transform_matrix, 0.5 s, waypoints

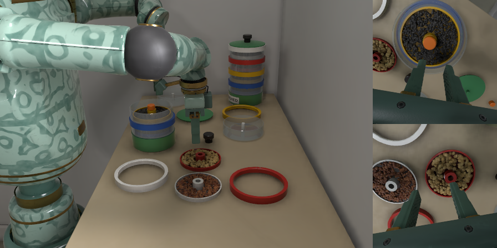R 448 0 921, 1 0 -100, 0 100 0, 48. L 342 179 992, 0 0 -100, -21 98 0, 30. Base. Camera 432 -853 1324, -1 92 -40, 100 -1 -4
right matrix: -1.000 0.002 0.013 0.448 0.002 1.000 0.000 0.000 -0.013 0.000 -1.000 0.921; gripper: 0.048
left matrix: -0.977 -0.212 0.003 0.342 -0.212 0.977 0.001 0.179 -0.003 0.001 -1.000 0.992; gripper: 0.030
base: 0.000 0.000 0.000

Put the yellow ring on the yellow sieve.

right matrix: -1.000 0.002 0.012 0.448 0.002 1.000 -0.001 0.000 -0.012 -0.001 -1.000 0.920
left matrix: -0.843 -0.538 -0.005 0.480 -0.538 0.843 0.006 0.313 0.001 0.008 -1.000 0.934
